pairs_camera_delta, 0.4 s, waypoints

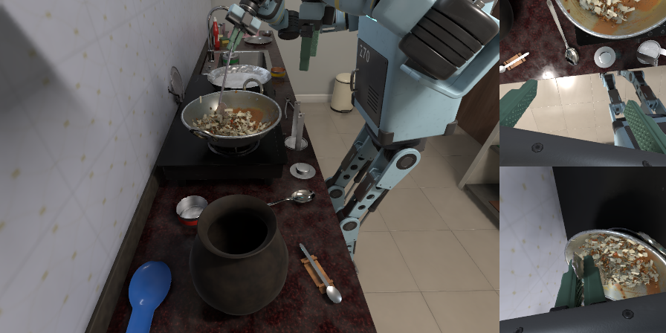R -64 -417 955, -44 88 17, 83 32 46, 5. L 145 -268 672, 1 79 62, 33 -58 74, 108. Base. Camera 1453, -1 -78 -62

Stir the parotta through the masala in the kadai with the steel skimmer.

R: position x=-1 y=-3 z=-3 rotation rx=-0.3 ry=-0.1 rz=+0.1 grip=-5 | L: position x=+0 y=+0 z=+0 | base forward=+0 left=+0 turn_left=+0.0
